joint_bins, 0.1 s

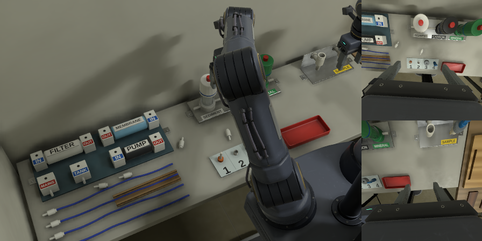R joints -41 12 -50 115 -12 55 -1, 371 -272 224, 0 0 -100, 0 -100 0, 60. L joints -16 21 5 98 -22 69 30, 433 128 272, 1 0 -100, -2 -100 0, 110. Torso joints 569. Base. Camera -337 638 1281, 55 -24 -80, -41 -91 0

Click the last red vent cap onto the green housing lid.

128 128 128 128 128 128 128 140 128 127 128 129 128 128 127 255 128 128 128 128
